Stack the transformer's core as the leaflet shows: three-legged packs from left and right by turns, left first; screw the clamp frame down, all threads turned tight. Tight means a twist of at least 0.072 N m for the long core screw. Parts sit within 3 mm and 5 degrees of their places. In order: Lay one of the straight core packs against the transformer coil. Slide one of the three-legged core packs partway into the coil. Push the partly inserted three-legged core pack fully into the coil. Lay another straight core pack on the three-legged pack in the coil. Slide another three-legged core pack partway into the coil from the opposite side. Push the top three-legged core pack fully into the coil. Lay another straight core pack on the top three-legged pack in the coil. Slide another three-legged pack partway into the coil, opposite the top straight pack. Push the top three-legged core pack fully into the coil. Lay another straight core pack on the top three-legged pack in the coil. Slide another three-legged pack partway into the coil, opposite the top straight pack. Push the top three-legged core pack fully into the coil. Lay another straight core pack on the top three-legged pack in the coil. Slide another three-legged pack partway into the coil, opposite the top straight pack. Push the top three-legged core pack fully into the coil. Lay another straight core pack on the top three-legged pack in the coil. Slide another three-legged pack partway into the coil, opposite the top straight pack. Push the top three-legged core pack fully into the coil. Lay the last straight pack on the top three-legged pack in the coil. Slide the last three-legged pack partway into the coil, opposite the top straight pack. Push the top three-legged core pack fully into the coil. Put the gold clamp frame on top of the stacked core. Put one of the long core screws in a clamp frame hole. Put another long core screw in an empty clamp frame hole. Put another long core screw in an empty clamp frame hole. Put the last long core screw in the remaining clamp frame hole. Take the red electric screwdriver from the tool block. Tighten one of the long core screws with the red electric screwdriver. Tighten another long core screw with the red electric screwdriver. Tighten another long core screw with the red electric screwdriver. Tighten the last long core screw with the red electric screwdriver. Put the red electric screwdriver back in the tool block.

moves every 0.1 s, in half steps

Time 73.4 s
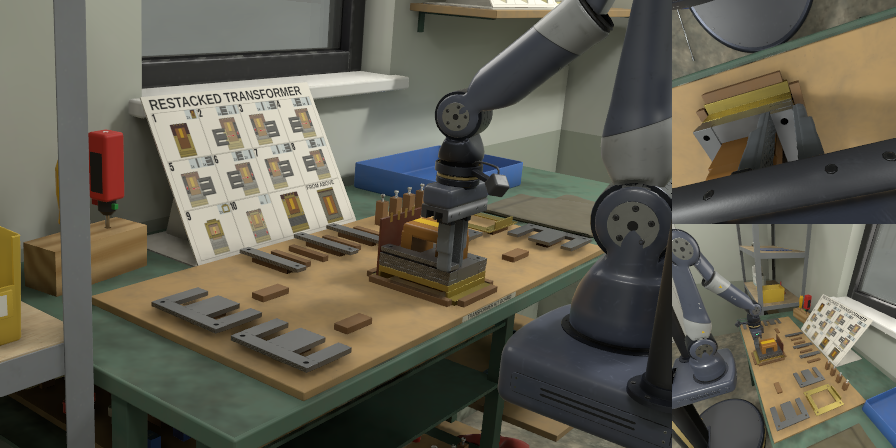C516 R550610569500600500436500424021e600488544

R500504503
R500502503
hold
R501500502500500500510
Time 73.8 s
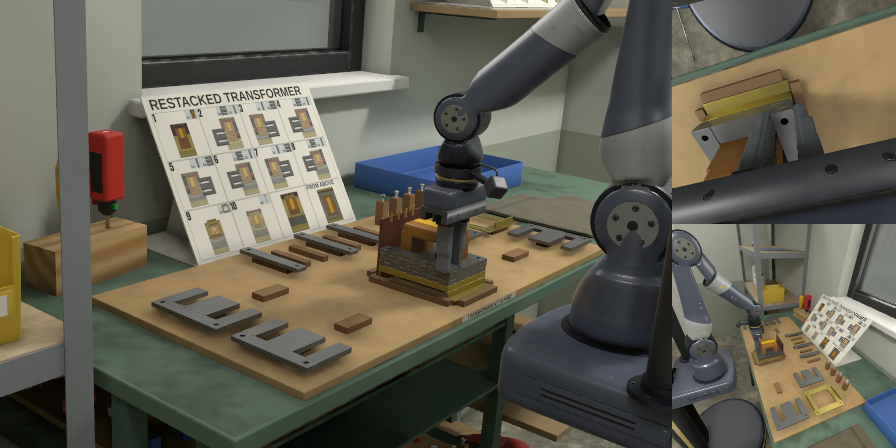C516 R550611570500600500436500423021e599488545

R501500502500500500509
hold
hold
hold
hold
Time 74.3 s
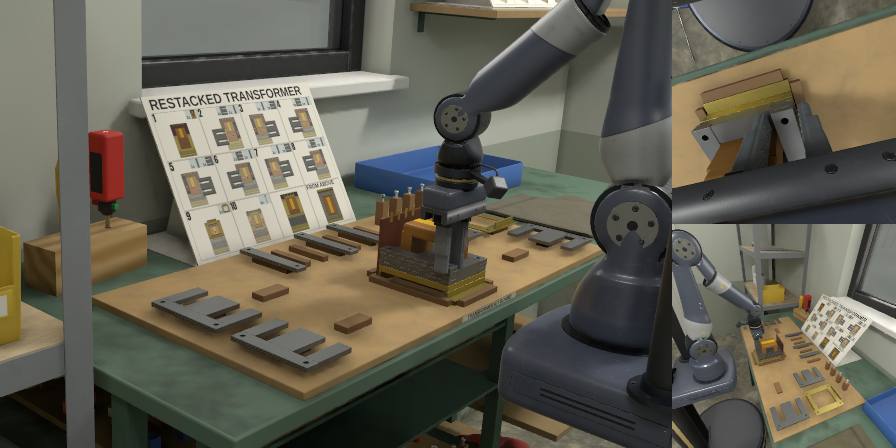C516 R550611570500600500436500423030e599488545

R512478498500496500500
R526454499500490500500
R546442511500478500500
R555444524500470500500
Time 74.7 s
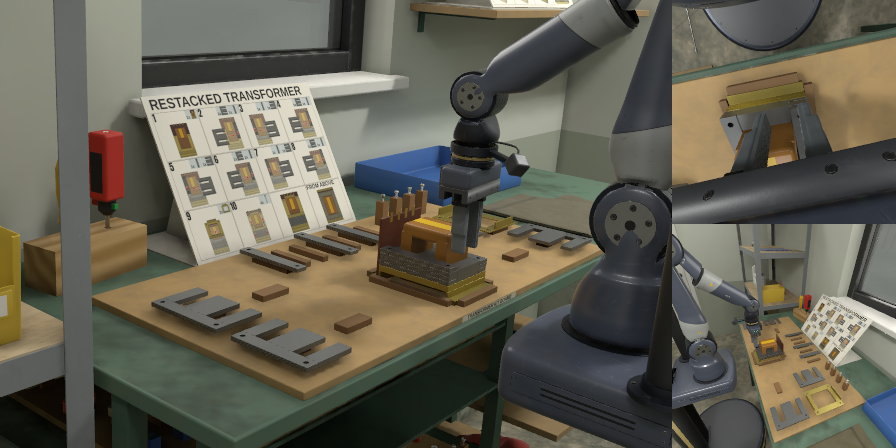C516 R557601571500600500445500416030e610487540

R550454541500464500500
R537468556500462500525
R523478567500462500500
R512484573500462500500
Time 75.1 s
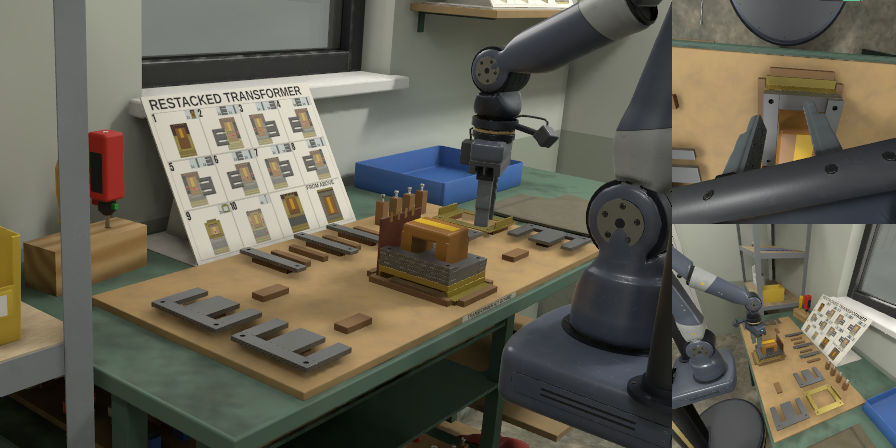C516 R564594583499600500471499404045e615488534

R502492577502462499500
R495496580502462499500
R492502580502462499500
R490508582502462499500
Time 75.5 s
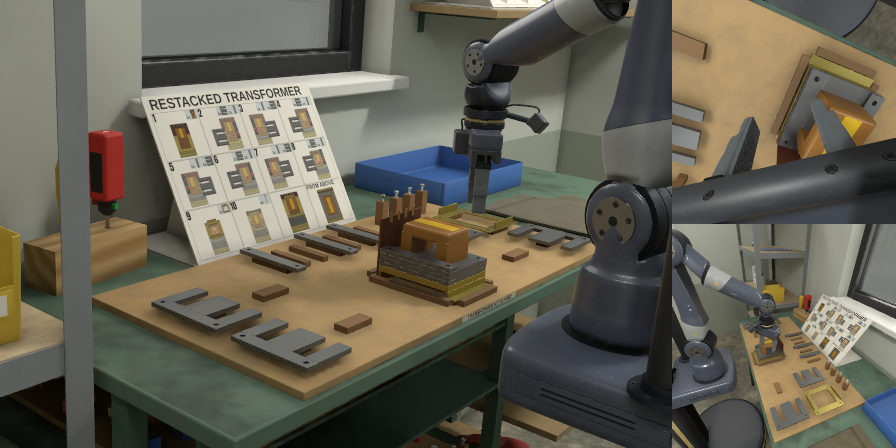C516 R563594601500600500500500400055e606487543

R490514582500464500500
R490522582500462500500
R493530579501462502500
R494532576503464500500
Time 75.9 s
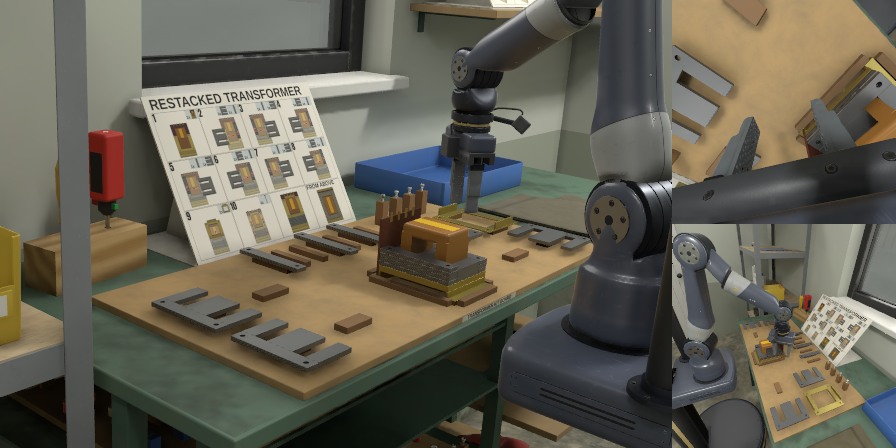C516 R561599618500600499528499404055e597490558

R495534578503464500500
R493536579501462502500
R492536577501462502500
R494534576503464500500
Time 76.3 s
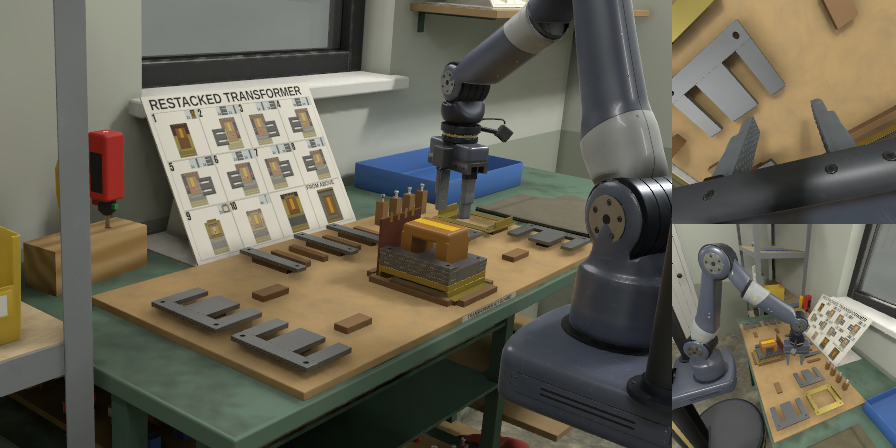C516 R560607636500600500554500416055e591496574

R494532576502464499500
R492530575500464500500
R493526566501468502500
R496522554501474502500
